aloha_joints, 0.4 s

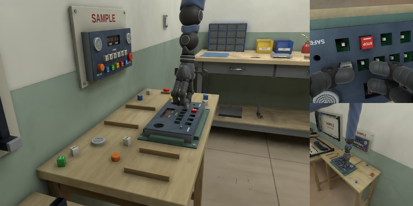R joints 16 123 -88 125 -7 0 87, 194 -743 59, 19 3 -98, 98 8 19, 21, tips 0 -23 160, 15 21 160, -15 21 160. Torso joints 812. Base. Camera 1023 -329 404, -78 -53 -34, -55 83 -2
[0.282, 2.142, -1.533, 2.178, -0.126, -0.008, 1.515, 0.14, 0.000, -0.023, 0.160, 0.015, 0.021, 0.160, -0.015, 0.021, 0.160, 0.812, 0.000, 0.000, 0.000]

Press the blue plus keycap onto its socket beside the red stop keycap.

[0.274, 2.169, -1.559, 2.041, -0.134, 0.150, 1.522, 0.15, 0.000, -0.024, 0.160, 0.015, 0.022, 0.160, -0.015, 0.020, 0.159, 0.812, 0.000, 0.000, 0.000]
